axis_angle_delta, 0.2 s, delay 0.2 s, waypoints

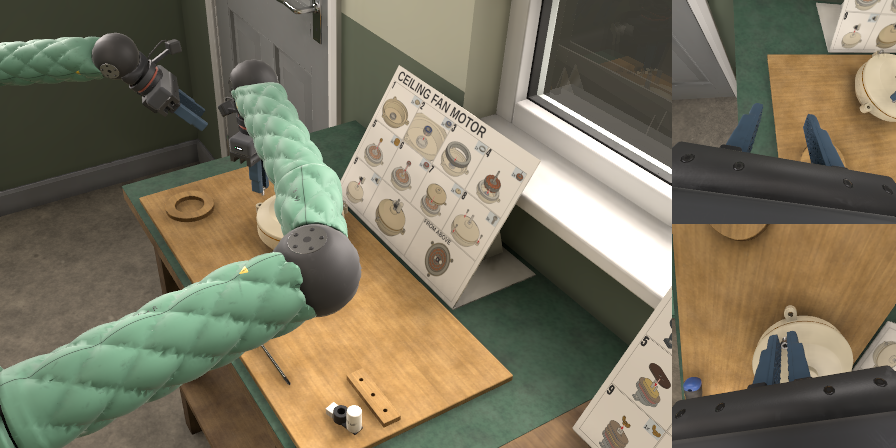R 748 206 115, -1 -1 -100, 87 50 -1, 10. L 720 437 158, 66 -21 -72, -30 -96 0, 50. Base. Camera 259 -941 936, 40 70 -60, 87 -50 0

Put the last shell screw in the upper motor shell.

right position: 0.2 2.0 -2.8; rotation: 0.66 -0.71 -0.25 0.5; gripper: 0.0
left position: 0.1 0.0 0.0
base: 0.0 0.0 0.0
